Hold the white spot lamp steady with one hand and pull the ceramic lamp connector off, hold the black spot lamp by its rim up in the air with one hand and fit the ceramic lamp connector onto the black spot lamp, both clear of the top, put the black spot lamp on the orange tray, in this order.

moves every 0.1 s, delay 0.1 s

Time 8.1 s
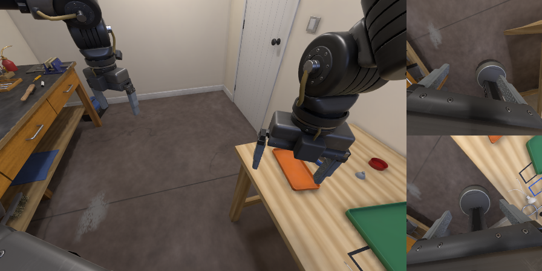C541 R539572304500600500595500469110e577471256 L430573366500600500595500470110e390497315

B543500499
B533500500
B524500500
B514500500
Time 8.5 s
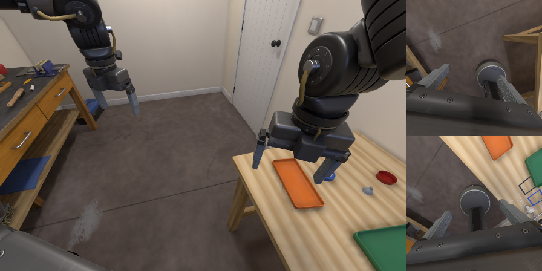C541 R539572304500600500595500469110e578471259 L430574366500600500595500470110e391497317

B506500498
B501500493
B501500484
B502500473
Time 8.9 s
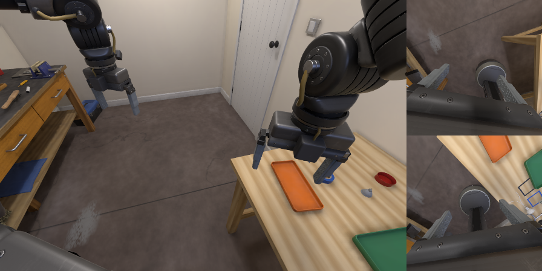C541 R539572304500600500595500469110e578471260 L431573366500600500595500470110e391497318

L502500501 B504500462
L503501502 B505500452
R502500500 L503500501 B506500443
B507500436
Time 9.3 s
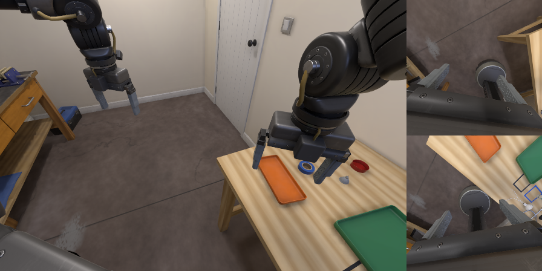C541 R539572304500600500595500469110e577471260 L431574366500600500595500470110e389497316

B507500429
R501500499 B508499423
L501500500 B508499419
B509499417
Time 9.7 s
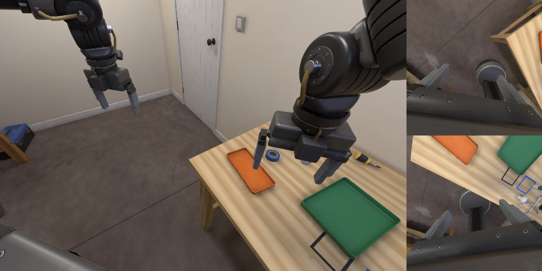C541 R539572304500600500595500469110e577471261 L431573366500600500595500470110e389497315

B509499415
B509499415
B509499417
B509499419
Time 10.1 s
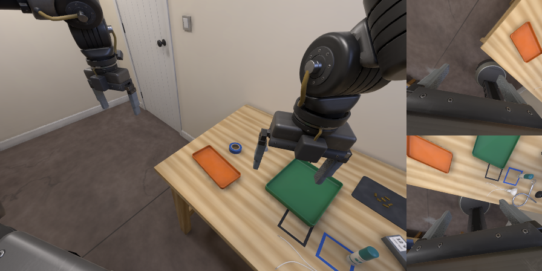C541 R539572304500600500595500469110e577471261 L431574366500600500595500470110e388497315

B508499424
B507499428
B507500437
B506500444
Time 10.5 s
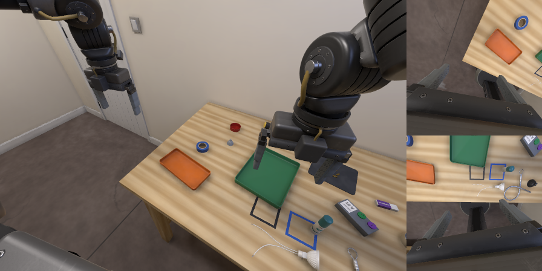C541 R539572304500600500595500469110e577471260 L431573366500600500595500470110e389497316

B505500451
B504500460
L499500499 B503500471
R499500500 B502500482
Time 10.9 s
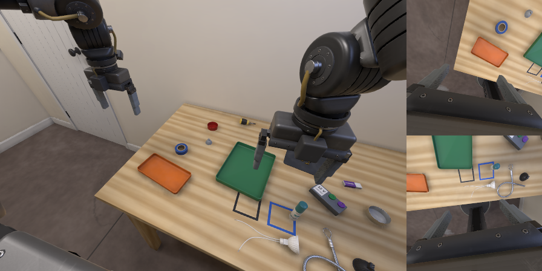C541 R539572304500600500595500469110e578471260 L431573366500600500595500470110e390497317

R498499500 L498500499 B501500492
L497499499
hold
hold
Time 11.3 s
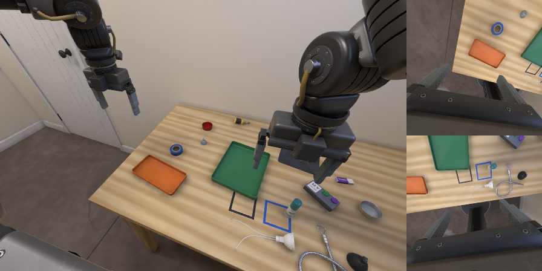C541 R539572304500600500595500469110e578471259 L430573366500600500595500470110e391497318

L501500500
hold
hold
hold
R501501499500511501464e513506506 L503501498500511499460
